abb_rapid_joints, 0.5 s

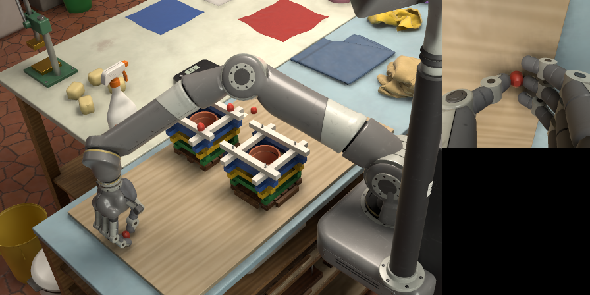R joints -12 63 40 70 -61 72 -56, 632 377 39, 0 0 -100, -3 100 0, 17, tips 0 -20 175, 30 16 177, 0 20 178, -30 14 177. Torso joints 746. Base. Camera -416 905 1244, 58 -50 -64, -70 -71 -9
MoveAbsJ [-11.9,63.0,39.7,69.6,-60.6,71.9,-56.5], vmax, fine, tool0;
g_MoveTo 16.6;
Set_thumb [0.0,-20.0,175.2];
Set_index [30.3,15.5,177.1];
Set_middle [0.0,19.8,178.4];
Set_ring [-30.3,14.3,176.6];
Set_torso [746.0];
Set_base [0.0,0.0,0.0];

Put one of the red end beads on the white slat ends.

MoveAbsJ [-4.5,53.0,43.9,78.1,-58.6,74.9,-59.1], vmax, fine, tool0;
g_MoveTo 1.8;
Set_thumb [0.0,-16.2,173.9];
Set_index [30.3,15.9,177.1];
Set_middle [0.0,13.1,176.5];
Set_ring [-30.3,13.9,176.4];
Set_torso [745.2];
